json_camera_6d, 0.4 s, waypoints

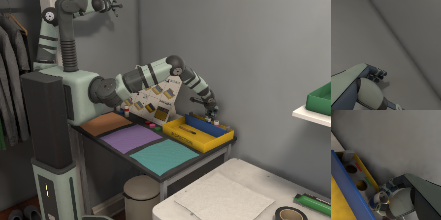R 237 49 1688, -11 88 46, 57 -32 76, 19, tips 12 23 104, 20 54 105, 5 55 105, -8 36 47. L -283 -579 1755, 26 25 93, 19 94 -30, 80, tips 12 7 104, 18 -85 106, 3 -86 105, -11 -86 102. Base. Camera 757, 0 -93 -38
{"right": {"position": [0.237, 0.049, 1.688], "rotation": [-0.815, -0.339, 0.470, 0.570, -0.322, 0.756], "gripper": 0.019, "thumb": [0.012, 0.023, 0.104], "index": [0.020, 0.054, 0.105], "middle": [0.005, 0.055, 0.105], "ring": [-0.008, 0.036, 0.047]}, "left": {"position": [-0.283, -0.579, 1.755], "rotation": [0.947, -0.255, -0.198, 0.189, 0.935, -0.299], "gripper": 0.080, "thumb": [0.012, 0.007, 0.104], "index": [0.018, -0.085, 0.106], "middle": [0.003, -0.086, 0.105], "ring": [-0.011, -0.086, 0.102]}, "base": [0.000, 0.000, 0.000]}

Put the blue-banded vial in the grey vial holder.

{"right": {"position": [0.237, 0.049, 1.689], "rotation": [-0.816, -0.332, 0.474, 0.569, -0.317, 0.758], "gripper": 0.028, "thumb": [0.012, 0.018, 0.104], "index": [0.020, 0.060, 0.105], "middle": [0.005, 0.061, 0.105], "ring": [-0.008, 0.036, 0.047]}, "left": {"position": [-0.283, -0.579, 1.756], "rotation": [0.948, -0.251, -0.196, 0.185, 0.935, -0.303], "gripper": 0.080, "thumb": [0.012, 0.007, 0.104], "index": [0.018, -0.085, 0.105], "middle": [0.003, -0.086, 0.105], "ring": [-0.011, -0.087, 0.102]}, "base": [0.000, 0.000, 0.000]}
